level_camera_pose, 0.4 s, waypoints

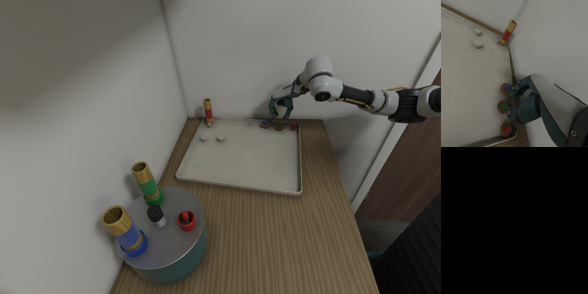R 188 501 718, 0 100 0, -74 0 67, 24, tips 15 27 124, 24 67 125, 6 67 125, -10 40 66, -21 39 60. Base. Camera 1325, -6 67 74, 100 9 0
R547625430500600500426500567024t500500500i500500500m500500500r500500500l500500500 B500500500

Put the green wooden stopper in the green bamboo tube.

R548631430500600500424500564024r500499500
